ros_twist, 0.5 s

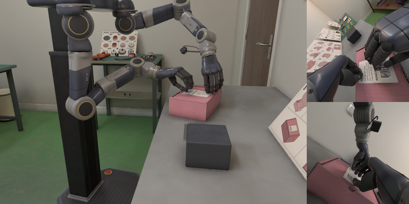R 437 6 893, 67 -4 -74, 74 -5 67, 11, tips 16 36 123, 21 62 125, 4 62 125, -13 63 122, -28 65 109. L 527 2 889, 14 1 -99, -18 98 -1, 0, tips 13 -45 123, 22 -47 123, 4 -50 125, -13 -51 122, -28 -53 109. Base. Camera 587 -973 1158, -28 91 -32, 96 29 -1

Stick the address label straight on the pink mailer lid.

right_twist: {linear: {x: -0.014, y: -0.018, z: 0.064}, angular: {x: 0.00, y: 0.01, z: 0.00}}
right_gripper: {position: 0.034}
right_thumb: {thumb_x: -0.001, thumb_y: -0.015, thumb_z: 0.001}
right_index: {index_x: 0.000, index_y: 0.007, index_z: 0.001}
right_middle: {middle_x: 0.000, middle_y: 0.006, middle_z: 0.000}
right_ring: {ring_x: 0.000, ring_y: 0.006, ring_z: 0.000}
right_little: {little_x: 0.000, little_y: 0.006, little_z: 0.000}
left_twist: {linear: {x: -0.005, y: 0.023, z: 0.066}, angular: {x: 0.00, y: 0.00, z: 0.00}}
left_gripper: {position: 0.003}
left_thumb: {thumb_x: -0.008, thumb_y: 0.073, thumb_z: 0.027}
left_index: {index_x: 0.003, index_y: -0.045, index_z: 0.014}
left_middle: {middle_x: -0.003, middle_y: -0.031, middle_z: 0.008}
left_ring: {ring_x: 0.000, ring_y: -0.013, ring_z: 0.000}
left_little: {little_x: -0.002, little_y: -0.016, little_z: 0.000}
cmd_vel: {linear: {x: 0.000, y: 0.000}, angular: {z: 0.000}}
